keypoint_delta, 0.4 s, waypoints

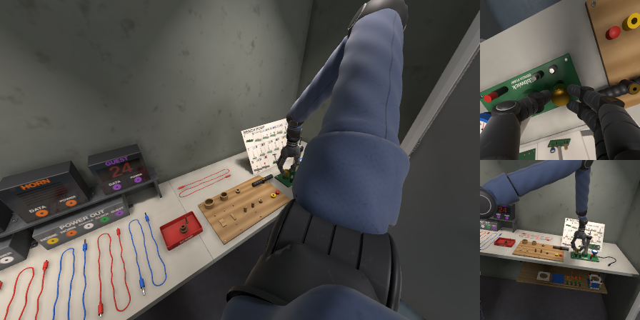R 290 637 848, 1 100 2, -99 1 -16, 27, tips 0 -26 177, 15 22 179, -15 23 178. Base. Head -57 33. Camera 700, 0 55 83, 100 0 0

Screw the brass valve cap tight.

R500501500482500487518499511t500514495i500490497m500492497 B500500500
